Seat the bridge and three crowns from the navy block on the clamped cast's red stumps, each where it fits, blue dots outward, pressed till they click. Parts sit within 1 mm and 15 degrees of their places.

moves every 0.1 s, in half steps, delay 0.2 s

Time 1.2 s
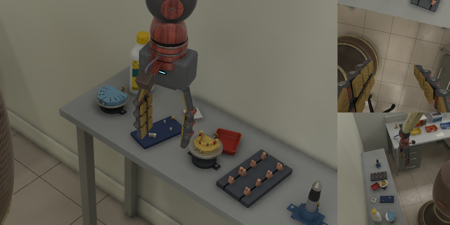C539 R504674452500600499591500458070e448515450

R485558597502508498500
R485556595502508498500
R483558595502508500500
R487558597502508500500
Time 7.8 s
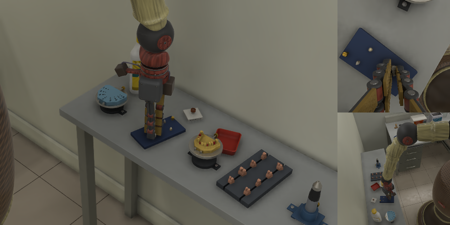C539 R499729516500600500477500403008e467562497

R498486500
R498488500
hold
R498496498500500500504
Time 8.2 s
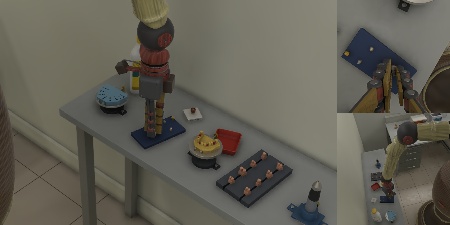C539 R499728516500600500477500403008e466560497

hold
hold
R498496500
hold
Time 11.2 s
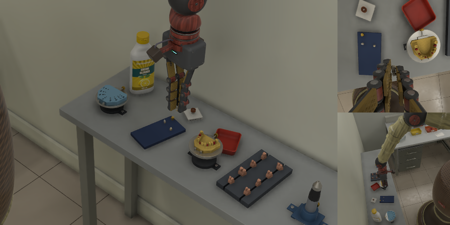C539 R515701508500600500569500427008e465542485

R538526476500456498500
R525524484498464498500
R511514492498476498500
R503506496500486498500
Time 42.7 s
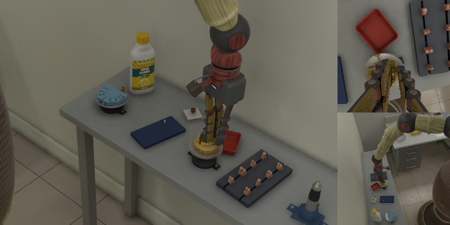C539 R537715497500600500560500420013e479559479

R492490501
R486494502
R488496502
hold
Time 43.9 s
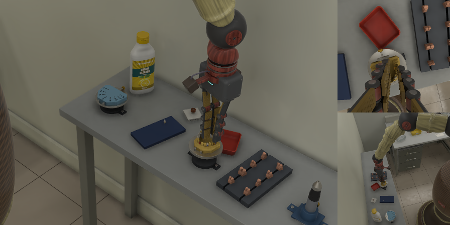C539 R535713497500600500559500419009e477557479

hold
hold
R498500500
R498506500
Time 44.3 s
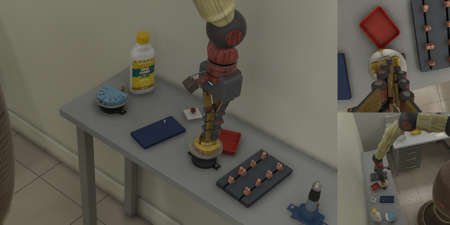C539 R535713497500600500559500419000e477557479

R498508500
R498508500
R498510500
R498516500
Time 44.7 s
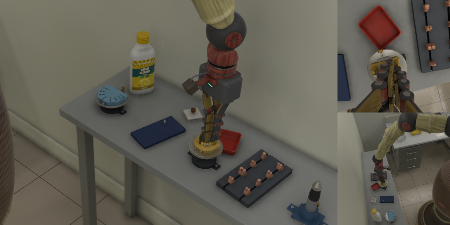C539 R535714497500600500559500419000e478558479

R498522500
R498528500
R498530500
hold
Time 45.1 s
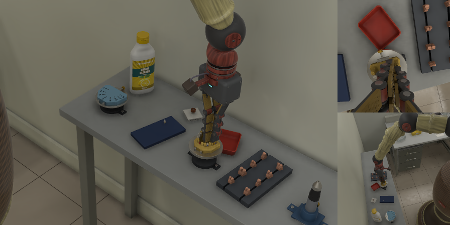C539 R535714497500600499559499419000e478559479

hold
R498510500
R498492500
R498484500
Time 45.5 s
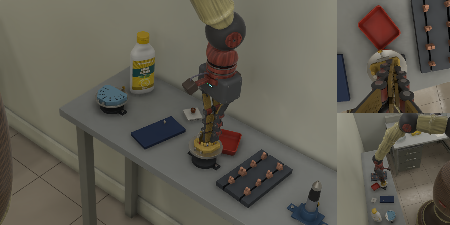C539 R535714497500600499559499419000e478560479

R493478503502500498514
R477474515
R466474533
R453486555500502500500
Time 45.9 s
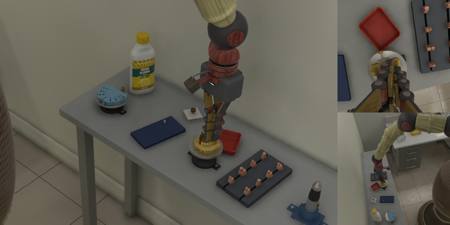C539 R535713498500600500559500419000e477557479

R445500568500506500500
R439510575500508500500
R439514575502508500500
R437520575502506500500
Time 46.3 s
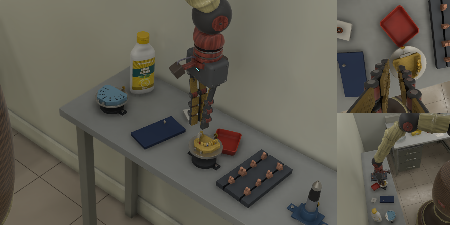C539 R526710508500600500558499418014e472553485

R440526570502506500500
R448534561500508502500
R460540548502508500500
R473542530502506500500
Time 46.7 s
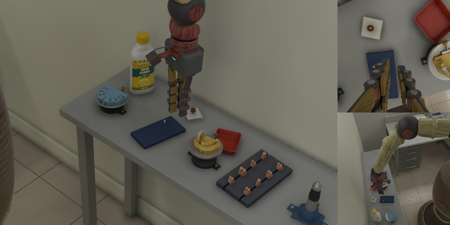C539 R514715523501600500553499415014e467555496

R486536514502504500500
R495522503502504500500
R498510500
hold
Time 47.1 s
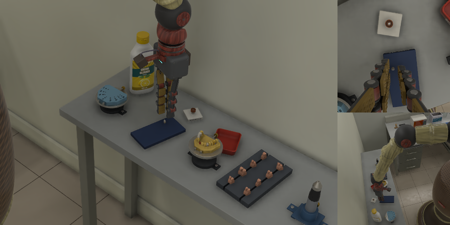C539 R508724531500600499549499413014e466562503

R498498500
R498496500
hold
hold
R498500500
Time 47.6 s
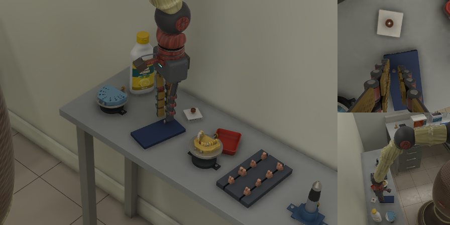C539 R508726531500600500548500412014e467564503

R498506500
R498508498
R498508498
R498504498
R496504499
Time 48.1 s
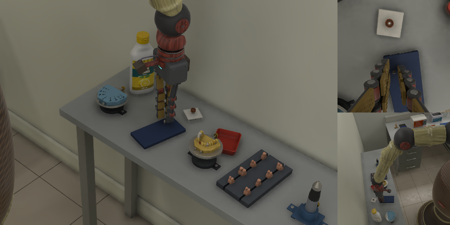C539 R508727531500600500548500412014e467565503

R498500500
hold
hold
R498498498500500500493
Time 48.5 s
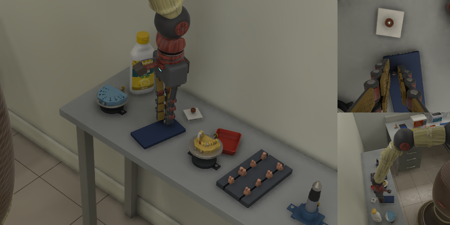C539 R508729531500600500548500412014e467566503

hold
hold
hold
hold
hold
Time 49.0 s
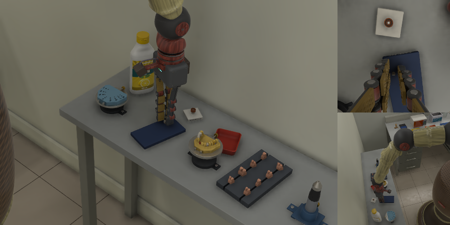C539 R508729531500600500548500412013e467567503

R498496500500500500497
R498494500
R498490500
R498486500
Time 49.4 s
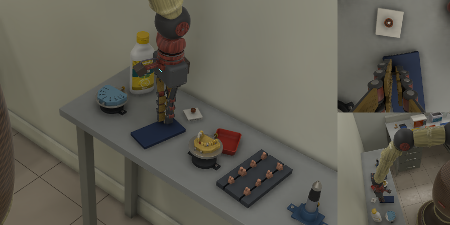C539 R508729531500600500548500412006e467567503

R498486500
R498490498
R498494498
hold
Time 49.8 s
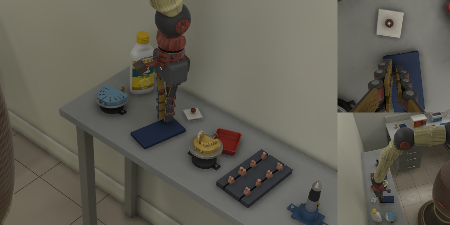C539 R508727531500600500548500412005e467565503

R498496500
hold
R498490500
R498482498
R503464492500498500500
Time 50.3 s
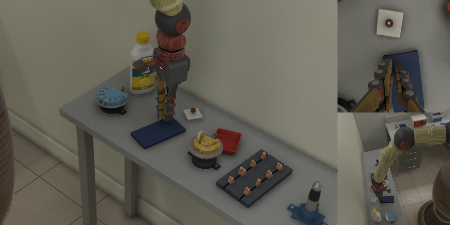C539 R508727531500600500548500412005e467565503

R509448481
R520438463500496498500
R529440444500494500500
R540448429500494500500
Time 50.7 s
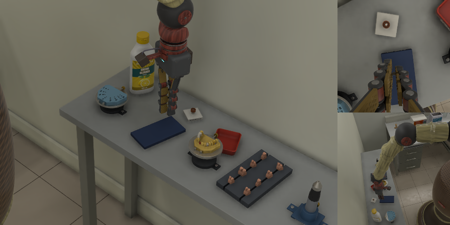C539 R510719528500600500549500413005e466560501

R544456424500492500500
R545466420498492500500
R545472420498492500500
R542482426498492500500
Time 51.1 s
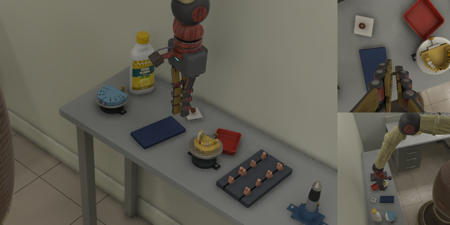C539 R518710514500600501554501416005e468551491

R537490435498492500500
R528504452498494500500
R517514468498496500500
R507516483
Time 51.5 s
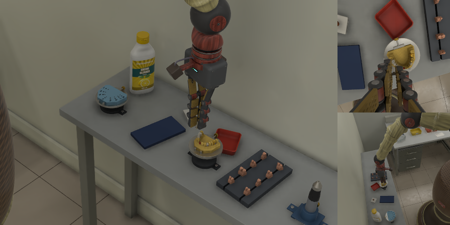C539 R527707500500600500558500419005e472550481

R501508494500498498500
R496502499
hold
hold
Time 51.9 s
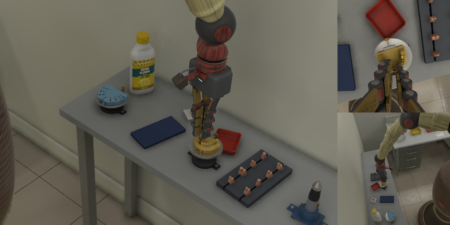C539 R529711497500600500560500420005e475553479

hold
R498502498
R499506496
R499508496
R498506498
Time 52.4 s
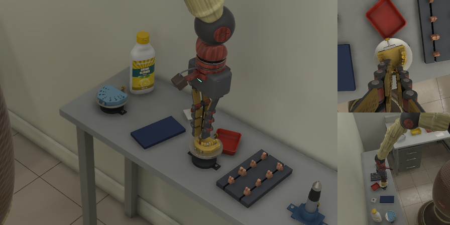C539 R529711497500600500560500420005e475553479

R496504499
R496502499
R498500500
R498500498
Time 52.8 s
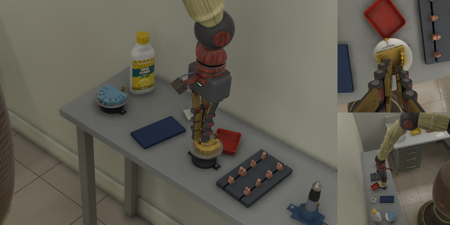C539 R529713496500600500560500420005e475554479

R498502498
hold
R498500500
hold
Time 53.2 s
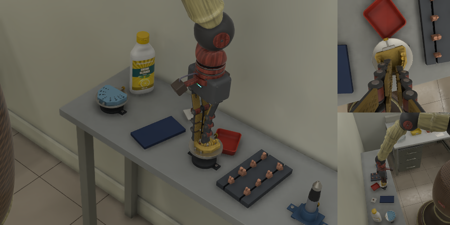C539 R529714496500600500560500420005e476555479

hold
R498500500500500500504
hold
hold
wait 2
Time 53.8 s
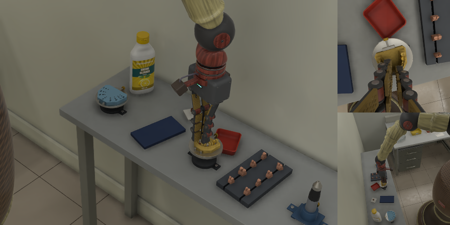C539 R529714496500600500560500420006e476555479

hold
hold
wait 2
R498498500500500500496
hold
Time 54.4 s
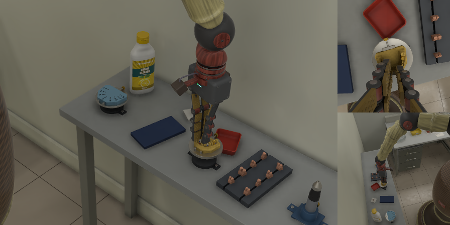C539 R529714496500600500560500420009e476555479

hold
hold
hold
hold
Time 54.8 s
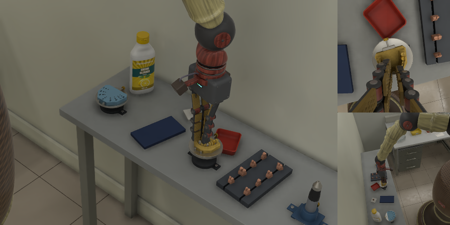C539 R529714496500600500560500420007e476555479

hold
R498494498500500498505
R498490498
R496490499
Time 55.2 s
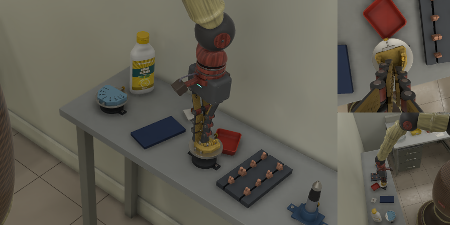C539 R529714496500600500560500420001e476555479

hold
R496498499
R498500498
R498502498
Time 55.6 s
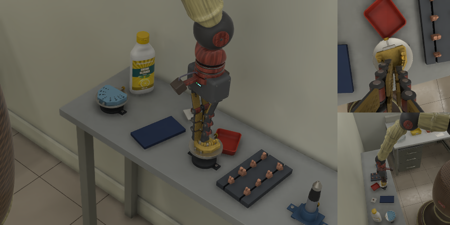C539 R528713496500600500560500420003e475555479

hold
hold
hold
R496492499
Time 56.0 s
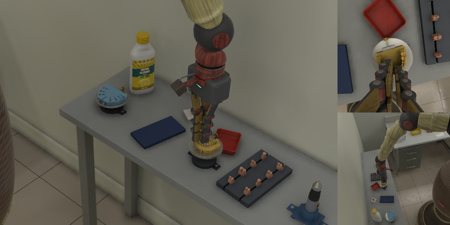C539 R528714496500600500560500420003e476555479

R496486499
R490486500
R484492499
R486498500
hold
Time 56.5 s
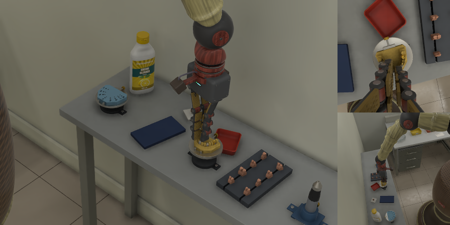C539 R528712496500600500560500420003e475554479

hold
R498496500500500500495
hold
R498496500
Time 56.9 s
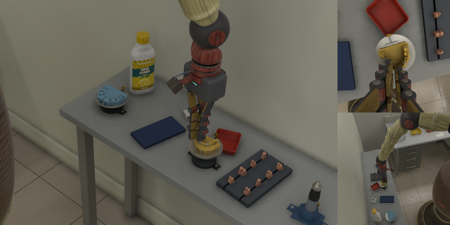C539 R526713496500600500560500420003e474553479

R498500500
R498504500
R498508498
R498510498
R498510500
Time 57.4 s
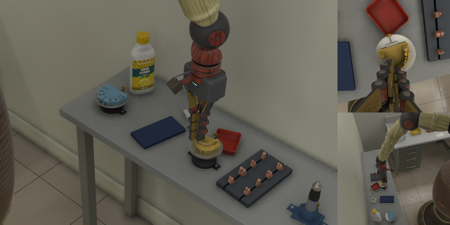C539 R526713496500600500560500420000e475554479

R498516500
R498524500
R498528500
R498530500
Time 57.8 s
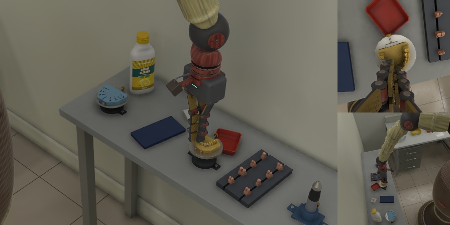C539 R526714496501600500560500420000e475555479

hold
hold
R498510500
R498494500
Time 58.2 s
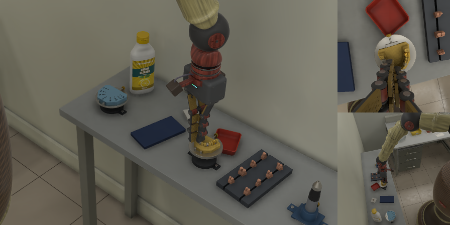C539 R526714496500600500560500420000e476556479

R498488500
R496486497500500500540
R492482497500500500540
R496478497500500498540
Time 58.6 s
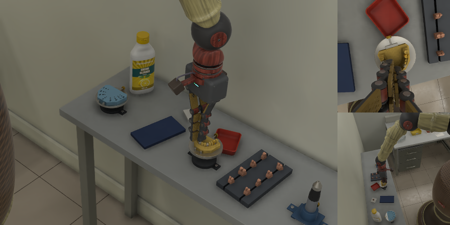C539 R527714497500600500560500420000e475555479

R498474500500500498540
R498472498500500500540
R498470500500500500540
R498468500500500500540
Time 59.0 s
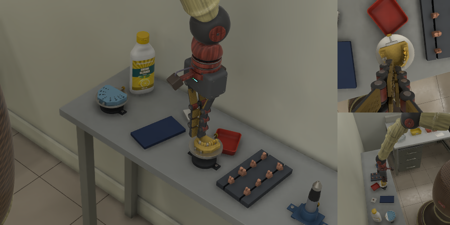C539 R526710496500600500560500420002e474552479

R498468500500500500540
R498468498500500500540
R498468498500500500540
R496470499500500500540
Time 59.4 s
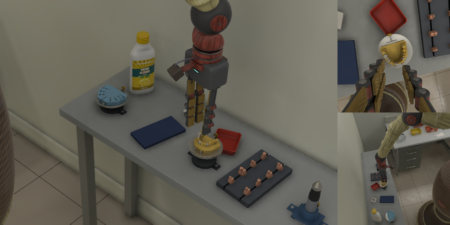C539 R526704496501600500560500420035e472547478

R498472500500500500540
R498476500500500500532
R500480498
R500482500
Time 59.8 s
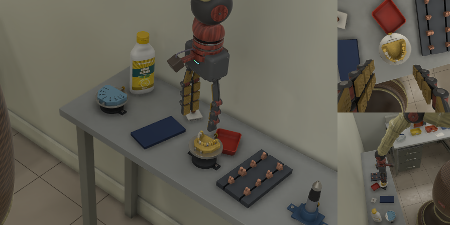C539 R526699496500600500560500420071e470543477

R498488500
R496492499
hold
hold
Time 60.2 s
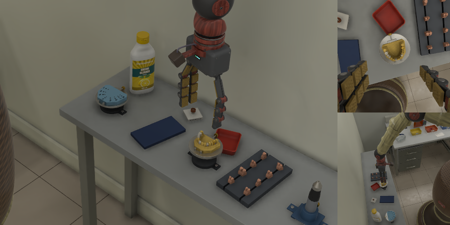C539 R526696496500600500560500420090e469541477

hold
hold
hold
hold
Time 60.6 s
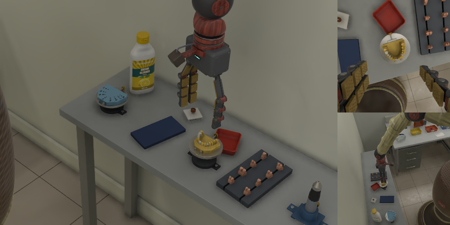C539 R526696496500600500560500420090e468541477

hold
hold
hold
hold
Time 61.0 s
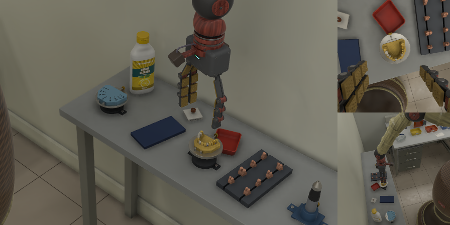C539 R526696496500600500560500420090e468541477

done
